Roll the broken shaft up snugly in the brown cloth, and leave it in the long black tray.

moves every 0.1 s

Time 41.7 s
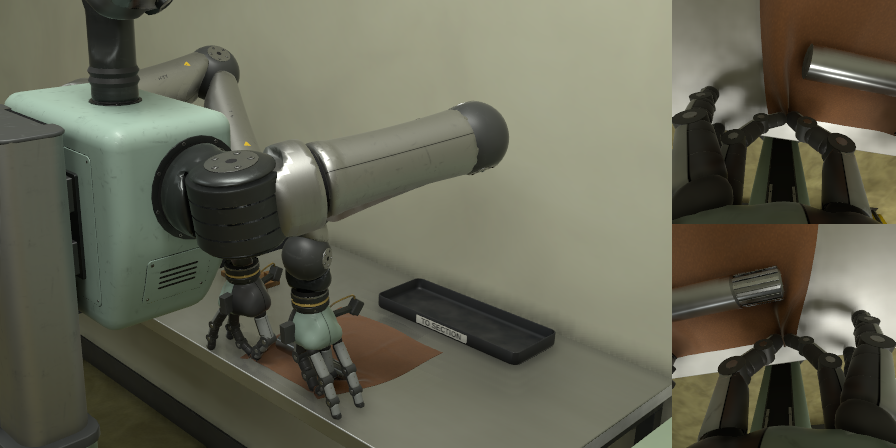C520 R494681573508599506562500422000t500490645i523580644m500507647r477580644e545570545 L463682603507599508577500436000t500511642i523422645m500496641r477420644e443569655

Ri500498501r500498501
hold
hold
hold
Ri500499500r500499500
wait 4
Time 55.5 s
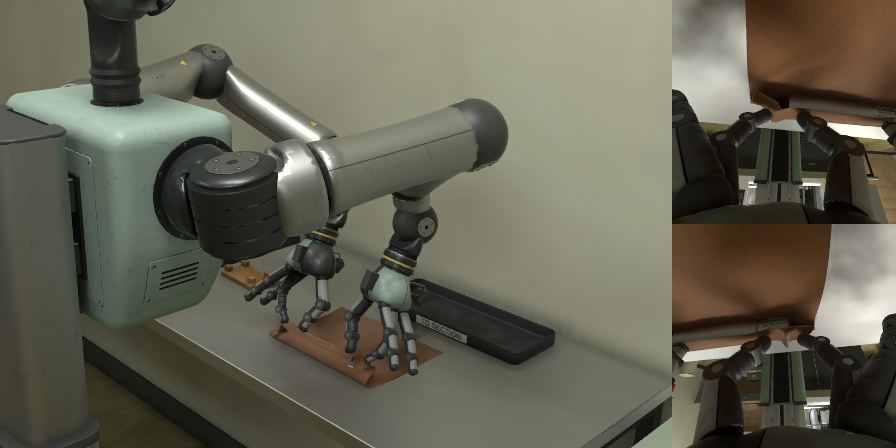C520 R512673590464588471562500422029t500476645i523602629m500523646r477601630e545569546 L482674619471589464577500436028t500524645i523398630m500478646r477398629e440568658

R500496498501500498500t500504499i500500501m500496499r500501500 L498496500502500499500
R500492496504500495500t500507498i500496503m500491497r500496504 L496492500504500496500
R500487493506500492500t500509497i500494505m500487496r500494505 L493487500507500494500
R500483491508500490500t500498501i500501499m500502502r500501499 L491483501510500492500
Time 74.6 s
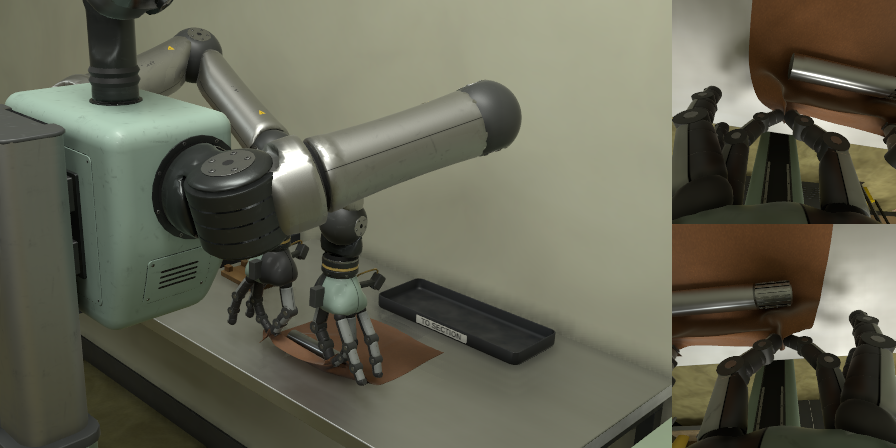C520 R501671582495600495569500428000t500489645i523578645m500505647r477586642e547561538 L473671608496600494578500437000t500509645i523425646m500492647r477424645e434561660

R506493507496500505500 L506492507495501504500
R503495503497500503500 L503495504497501502500
L501498501i500499500
hold
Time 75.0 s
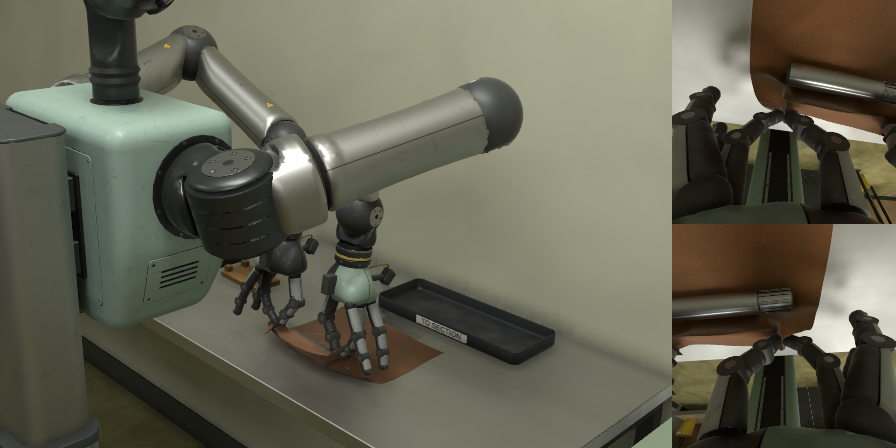C520 R503669584490599490569500428000t500489645i523578645m500505647r477586642e547560538 L475669610492599489577499437000t500509645i523424645m500492647r477423646e432561661

hold
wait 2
R499500500
R499501500 L499500499
hold
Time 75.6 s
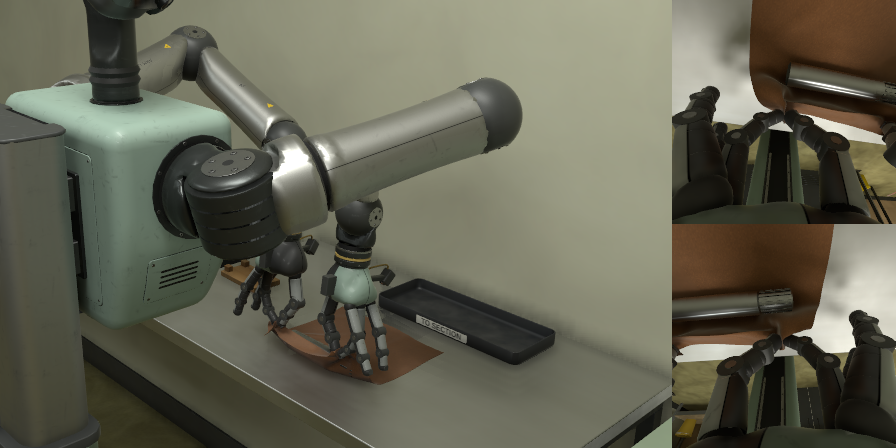C520 R503669584490599490569500428000t500489645i523578645m500505647r477586642e547560538 L475669610492599489577499437000t500509645i523423645m500492647r477423646e433561661

R500500499
L499500500
hold
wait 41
R501499501499500501500 L502499502498500502500
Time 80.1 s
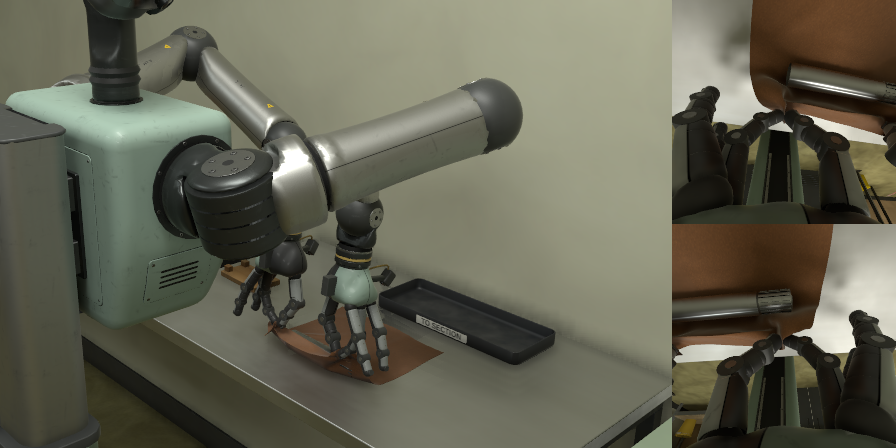C520 R503669584490599490569500428000t500489645i523578645m500505647r477587642e547560538 L475669610492599489577499437000t500509645i523423645m500492647r477423646e433561661

R503499503497500503500 L505499505496500503500
R507499506495500505500 L507499508494500505500
R509499509493500507500 L509499511492500507500
R510499510492500508500 L510500511491500507500
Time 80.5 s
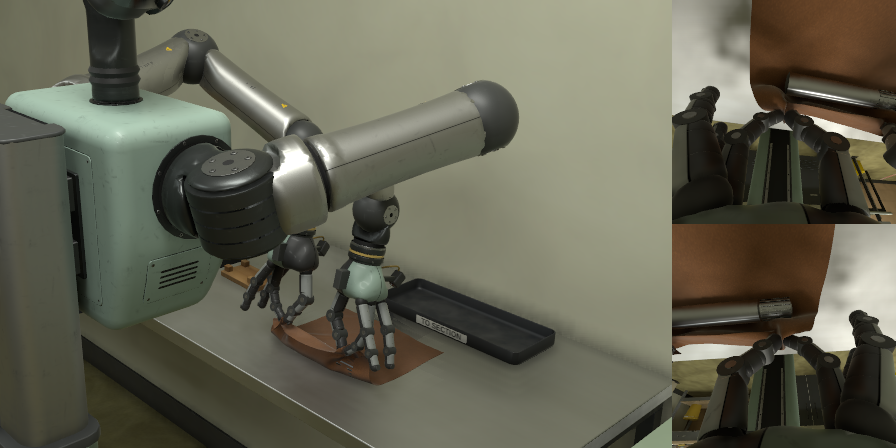C520 R507669587481596481569499428000t500489645i523578645m500505647r477587642e547561540 L478669614483596479577500437000t500509645i523423645m500492647r477423646e433562661

R510500509492500508500 L510501511491500507500
R510502508492500509500 L510502511491500507500
R510504508492500509500 L510504510491500507500
R509505509492500508500 L509506509491500507500
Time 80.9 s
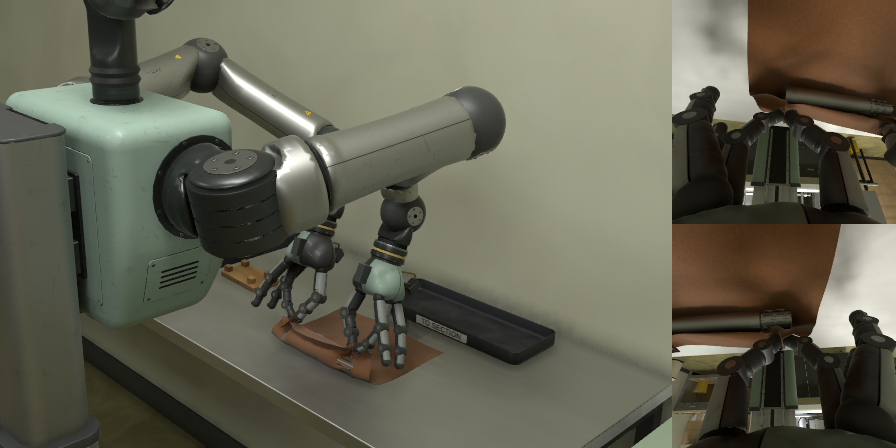C520 R511670591469590470569500428000t500489645i523578645m500505647r477587642e544565547 L483670619473590466577499437000t500509645i523423645m500492647r477423646e438566659

R508506508492500508500 L508507509492500507500
R507508507493500507500 L507509507493500506500
R506508506494500506500 L507510506494500505500
R505508505496500505500 L505510505495500504500
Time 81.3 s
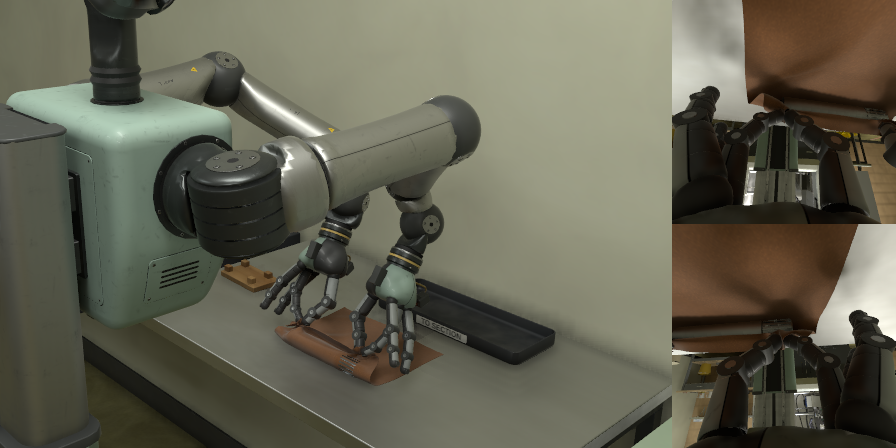C520 R514674594459583461569500428000t500489645i523578645m500505647r477587642e537570557 L486674622465583456578500437000t500509645i523423645m500492647r477423646e446571653

R504507503497500503500 L503509503497500503500
L501505501
R499500500 L500501500500500500500
R499499499
